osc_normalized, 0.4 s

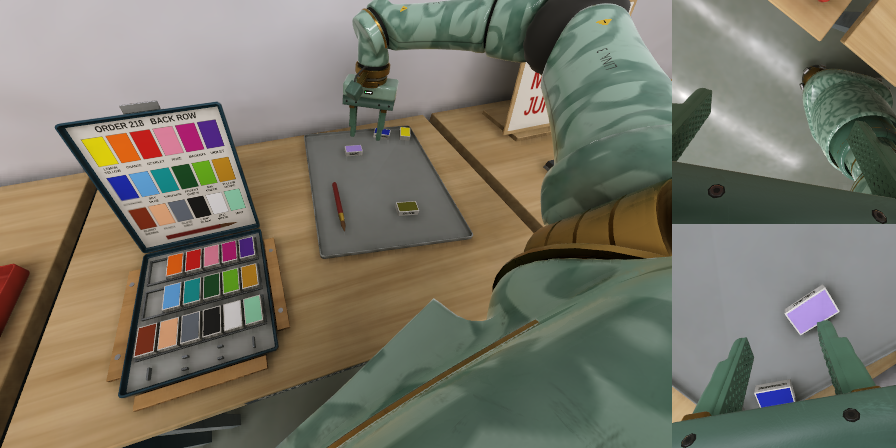R 552 -456 68, -1 1 -100, 81 58 0, 53. L 324 403 193, 0 0 -100, 0 -100 0, 110. Base. Head -39 53. Camera 164 -47 431, 47 -38 -80, -63 -78 0

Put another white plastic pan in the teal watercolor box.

[0.147, -0.459, -0.031, 0.001, -0.004, 0.007, 0.04, 0.000, 0.000, 0.000, 0.000, 0.000, 0.000, -1.00, 0.000, 0.000, 0.000, 0.000, 0.000]
